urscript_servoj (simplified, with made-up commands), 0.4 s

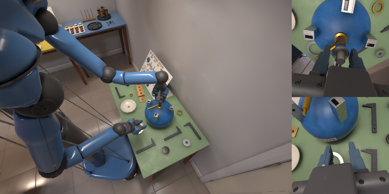R joints -17 -31 106 -1 -29 5, 365 -128 184, 68 21 -70, 24 -97 -5, 36. L joints -29 29 68 0 -97 71, 540 -43 268, 0 1 -100, 66 -75 0, 43. Torso joints 845. Base. Camera 257 -518 1046, 21 56 -80, 92 -40 -4
right: servoj([-0.3021, -0.5482, 1.8519, -0.0107, -0.5112, 0.0901])
right: rq_move(157)
left: servoj([-0.5146, 0.5046, 1.1896, -0.0072, -1.6934, 1.2373])
left: rq_move(139)
set_torso([0.845])
set_base([0.000, 0.000, 0.0000])

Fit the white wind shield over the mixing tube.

right: servoj([-0.3036, -0.5486, 1.8523, -0.0133, -0.5111, 0.0931])
left: servoj([-0.5143, 0.5043, 1.1907, -0.0071, -1.6937, 1.2787])
left: rq_move(191)
set_base([0.000, 0.000, 0.0002])
